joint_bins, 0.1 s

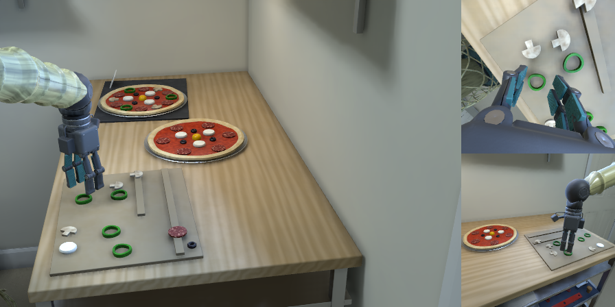R joints 127 43 53 133 104 66 32, 528 -130 57, 0 0 -100, 73 -69 0, 51. Torso joints 565. Camera 685 -1385 715, 14 89 -44, 99 -16 -1

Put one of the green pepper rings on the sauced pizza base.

127 128 127 128 126 127 129 116 128
